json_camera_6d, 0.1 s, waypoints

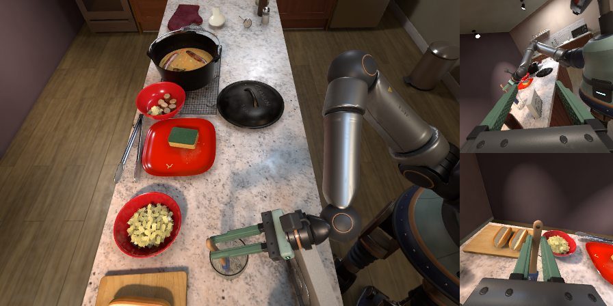R -24 181 482, -94 27 21, -11 -82 56, 17. L 422 331 245, -38 -72 58, 88 -8 47, 80. Camera 1655, -2 -56 -83
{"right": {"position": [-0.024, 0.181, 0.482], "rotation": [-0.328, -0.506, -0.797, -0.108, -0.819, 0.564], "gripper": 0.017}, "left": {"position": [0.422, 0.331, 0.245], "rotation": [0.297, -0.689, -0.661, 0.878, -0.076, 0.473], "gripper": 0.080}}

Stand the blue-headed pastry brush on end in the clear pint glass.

{"right": {"position": [-0.023, 0.202, 0.511], "rotation": [-0.336, -0.503, -0.797, -0.114, -0.818, 0.564], "gripper": 0.001}, "left": {"position": [0.422, 0.331, 0.245], "rotation": [0.297, -0.689, -0.662, 0.878, -0.076, 0.473], "gripper": 0.080}}
